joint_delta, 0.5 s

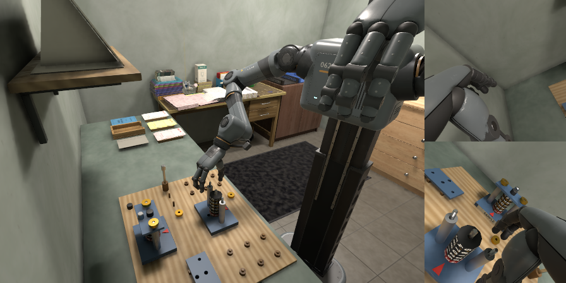R joints 9 66 -49 124 9 -57 74, 483 -228 134, 3 2 -100, 100 -4 3, 78, tips 16 -1 124, 28 94 125, 6 94 124, -13 40 66. L joints 153 73 -131 112 107 -57 56, 580 180 586, 0 0 -100, -100 -1 0, 96, tips 17 13 122, 29 -106 123, 6 -107 125, -18 -107 121. Torso joints 828. Base. Camera 917 281 674, -57 -66 -48, -76 65 1

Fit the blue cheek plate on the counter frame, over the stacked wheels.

R626424487485573372489500t500500500i500500500m500500500r500500500 L497499499499499502499500 T501 B500500500
